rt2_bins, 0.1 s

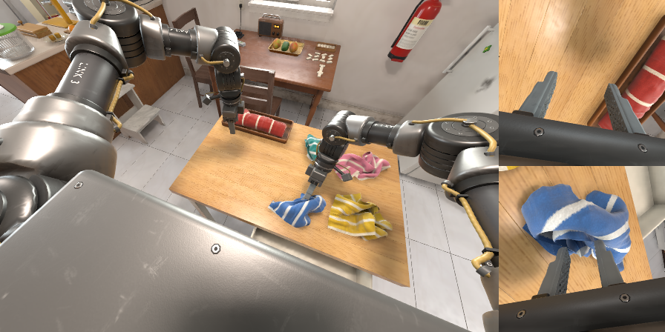R 443 -95 907, -52 5 -85, -83 21 52, 32. L 569 275 1030, 7 2 -100, 97 24 7, 60. Base. Camera 115 26 1519, 50 20 -84, 37 -93 0

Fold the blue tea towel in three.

0 126 128 125 128 128 128 182 128 128 128 128 128 128 115 128 128 128
